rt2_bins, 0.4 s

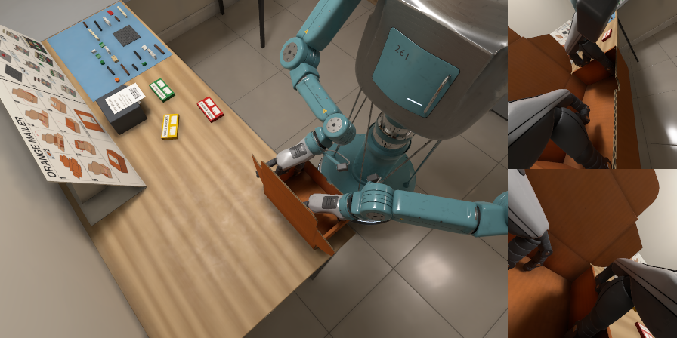R 526 -69 43, 28 -18 -94, 88 -35 33, 71, tips 17 -12 123, 21 42 63, 4 106 125. L 513 84 13, 2 -2 -100, -59 80 -3, 76, tips 13 16 121, 21 -42 63, 5 -109 123. Base. Camera 801 225 892, -24 -38 -89, -77 63 -6

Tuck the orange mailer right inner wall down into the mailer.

0 128 128 117 128 128 128 67 128 128 128 127 128 131 128 128 128 128 128 128 128 128 128 92 128 128 128 128 128 128 128 128 128 128 128 128
